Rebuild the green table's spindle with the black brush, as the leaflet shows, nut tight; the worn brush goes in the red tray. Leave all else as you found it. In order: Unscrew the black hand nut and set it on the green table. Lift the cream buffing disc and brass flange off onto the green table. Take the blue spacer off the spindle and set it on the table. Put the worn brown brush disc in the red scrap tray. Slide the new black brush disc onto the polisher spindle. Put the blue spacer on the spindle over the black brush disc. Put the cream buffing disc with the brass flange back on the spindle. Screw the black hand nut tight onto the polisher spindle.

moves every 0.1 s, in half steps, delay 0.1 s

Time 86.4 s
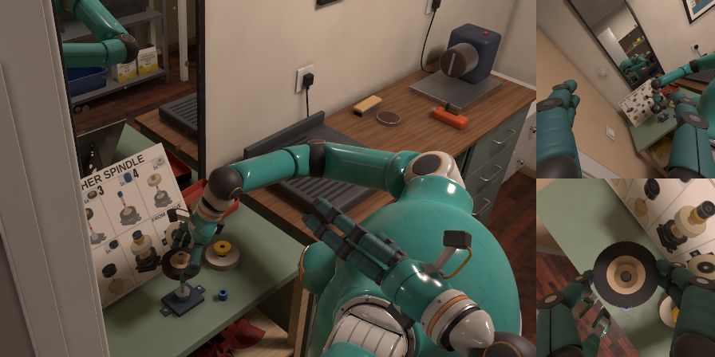C537 R464740489460592493479498598082t500450645i512549647m488549646e541700543 L533619385446502584567561542126t500575645i512426647m488426647e510661309

R500562500e512530494
R498558500
R500550500
R500534500
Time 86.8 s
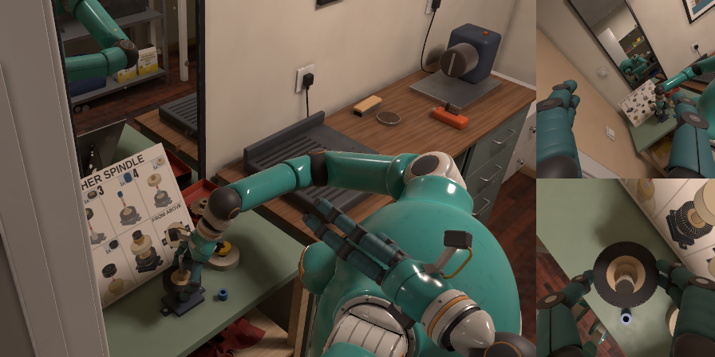C537 R464754489460592493479498598082t500450645i512549647m488549646e543706542 L533618385446502584567561542126t500575645i512426647m488426647e510661309

R500522500
R500512500
hold
R500502500
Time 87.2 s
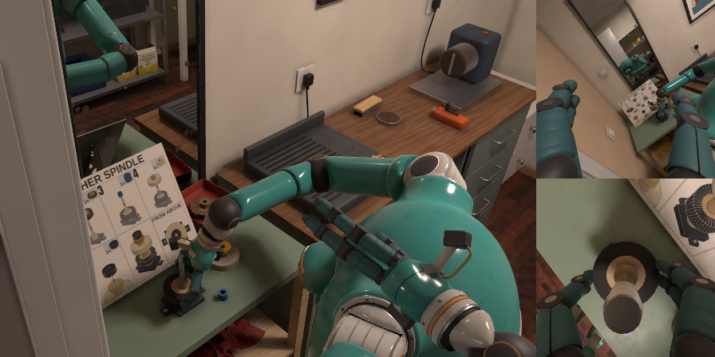C537 R464759489460591493479498598082t500450645i512549647m488549646e544709541 L533618385446502584567561542126t500575645i512426647m488426647e510661309

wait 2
Rt500506500i500495500m500495500
R500500500t500499500i500499500m500499500
Rt500498500i500502500m500502500
Rt500498500i500503500m500503500
R506494502t500497500i500504500m500504500
R518488503502498500500t500493500i500508500m500508500
R538480509i500506500
